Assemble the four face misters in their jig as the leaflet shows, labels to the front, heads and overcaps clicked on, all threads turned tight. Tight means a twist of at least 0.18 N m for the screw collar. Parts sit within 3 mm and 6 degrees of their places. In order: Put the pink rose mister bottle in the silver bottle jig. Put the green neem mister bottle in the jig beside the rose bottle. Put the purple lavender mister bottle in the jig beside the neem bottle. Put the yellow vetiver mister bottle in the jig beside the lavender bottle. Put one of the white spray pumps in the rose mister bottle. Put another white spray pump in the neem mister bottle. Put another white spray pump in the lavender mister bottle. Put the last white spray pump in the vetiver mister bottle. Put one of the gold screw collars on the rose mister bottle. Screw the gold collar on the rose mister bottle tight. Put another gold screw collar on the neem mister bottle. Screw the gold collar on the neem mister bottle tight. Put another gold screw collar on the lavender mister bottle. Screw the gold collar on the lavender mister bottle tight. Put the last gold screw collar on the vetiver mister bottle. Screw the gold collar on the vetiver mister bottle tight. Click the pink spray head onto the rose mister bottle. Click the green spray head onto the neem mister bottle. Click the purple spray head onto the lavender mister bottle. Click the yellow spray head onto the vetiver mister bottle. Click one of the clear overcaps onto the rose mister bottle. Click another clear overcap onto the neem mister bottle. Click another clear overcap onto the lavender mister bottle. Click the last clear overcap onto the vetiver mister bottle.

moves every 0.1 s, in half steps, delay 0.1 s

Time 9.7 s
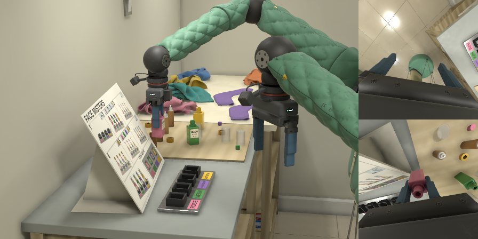C515 R485631717499600501523500597036e570541805 L549604558500600500459500591110e627606476

R573496413e482482461
R565496411498498498500e477484454
R558496404e471484443
R548494403e468486434
R539494397500498500500e462488425
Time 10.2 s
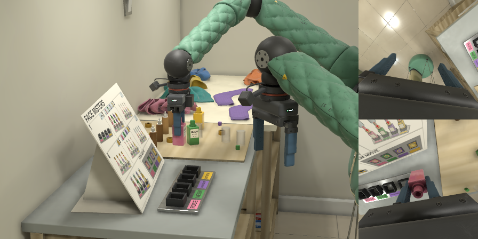C515 R500631693500600500523500597036e566535793 L549604558500600500459500591110e627606476

R530496393e459492416
R522494390e456494410
R513496393e458500408
R503494393e459504404
R498496390e458510398
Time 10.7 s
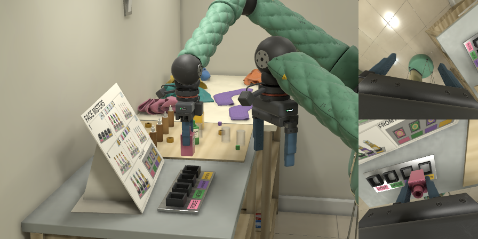C515 R504631664500600501522499598036e556532771 L549605558500600500459500591110e626606476

R491494393498498502500e460514398
R487494393e462518397
R481496396e464522395
R477498393500498500500e465528391
R477502403e468532398
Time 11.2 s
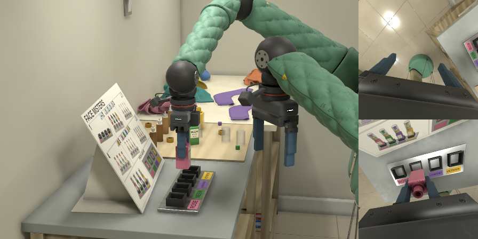C515 R499630635501600500521500598036e548535746 L549604558500600500459500591110e626606476

R482510422e473534415
R488518449
R493520470
R498512489
hold
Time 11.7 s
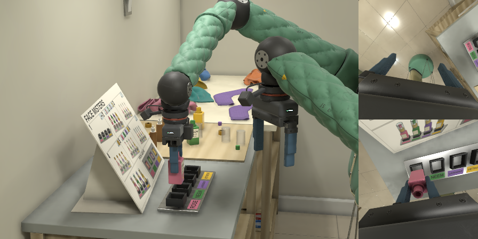C515 R496635622501600500520500598036e544540733 L549604558500600500459500591110e626605476

hold
R502496502
hold
hold
hold
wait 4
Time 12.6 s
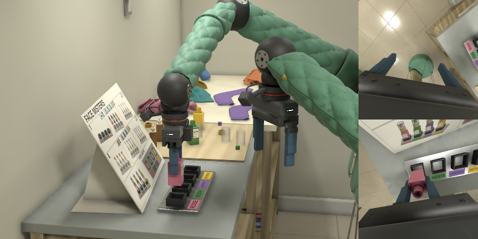C515 R496635622500600500520500598036e544540733 L549604558500600500459500591110e626605476

R504508503
R504520503
R504534503
R502540500e487528482
R502542500500498502500e487528482
R504536501e486526484
